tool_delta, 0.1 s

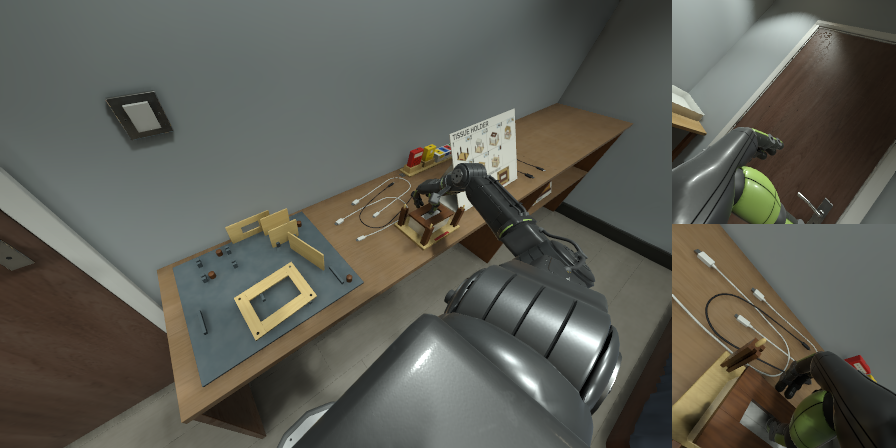R 312 555 628, 18 98 9, -56 2 83, 32, tips 16 24 124, 24 71 126, 6 71 126, -10 43 56, -22 41 51. L -486 244 -182, -24 0 97, 92 33 23, 96, tips 15 12 123, 21 -106 124, 4 -106 125, -13 -107 122, -28 -104 102. Base. Head -40 45. Camera 632, 0 71 70, 100 0 0

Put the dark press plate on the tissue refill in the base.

R500500497500500500502t500499500i500500500m500500500r500499500l500500500 L500500500500500500500 B500500500 E500500
